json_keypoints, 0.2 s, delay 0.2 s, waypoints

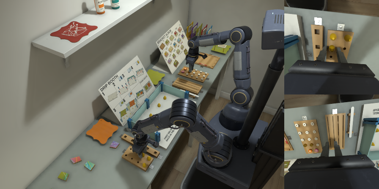R 447 -370 132, 0 0 -100, 0 100 0, 16. L 415 336 26, 0 0 -100, 0 100 0, 34. Base. Camera 12 834 1097, 43 -58 -69, -83 -55 -6
{"right": {"points": [447.0, -370.2, 252.0, 446.9, -387.5, 131.9, 446.9, -351.8, 132.1]}, "left": {"points": [415.0, 336.4, 146.4, 414.6, 363.4, 26.4, 414.8, 308.9, 26.5]}, "base": [0.0, 0.0, 0.000]}

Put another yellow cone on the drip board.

{"right": {"points": [445.8, -370.5, 251.9, 446.8, -387.9, 131.9, 446.8, -352.1, 132.0]}, "left": {"points": [414.3, 336.6, 136.0, 414.4, 363.5, 16.0, 414.1, 309.1, 16.1]}, "base": [0.3, -0.5, 0.001]}
